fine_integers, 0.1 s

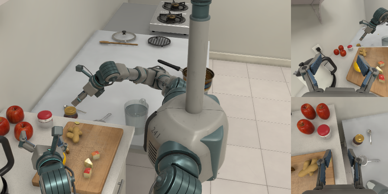R 464 -343 1023, 66 -10 -74, -19 -98 -4, 49. L 444 94 1177, 51 -86 -7, -80 -44 -41, 96. Base. Camera 73 835 1828, 7 -84 -54, -99 -11 3
46403,-34288,102297,28887,-2921,11146,4943,44370,9350,117690,15183,-13635,18079,9598,0,0,0

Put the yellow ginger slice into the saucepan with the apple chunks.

46485,-32254,100812,29357,-3867,9041,4366,44359,9371,117699,15156,-13632,18090,9600,6,2,3
